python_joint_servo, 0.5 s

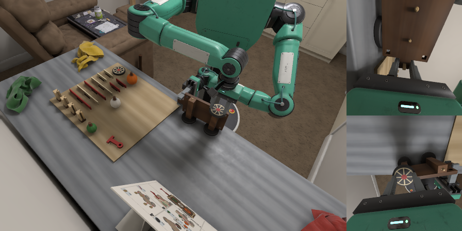R joints 96 8 -92 86 -84 89 -91, 569 70 147, 0 1 -100, -21 -98 -1, 44. L joints 55 14 -100 115 -39 -88 0, 515 -96 68, 96 -28 0, -1 -1 100, 28. Torso joints 552. Camera 1125 46 724, -61 -17 -78, -34 94 6
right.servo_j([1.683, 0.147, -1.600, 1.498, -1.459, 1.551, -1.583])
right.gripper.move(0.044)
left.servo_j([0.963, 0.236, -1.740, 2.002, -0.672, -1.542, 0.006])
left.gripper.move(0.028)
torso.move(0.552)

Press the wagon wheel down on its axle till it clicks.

right.servo_j([1.689, 0.148, -1.597, 1.503, -1.455, 1.556, -1.578])
right.gripper.move(0.075)
left.servo_j([0.966, 0.233, -1.740, 2.006, -0.668, -1.550, -0.010])
left.gripper.move(0.000)
torso.move(0.551)
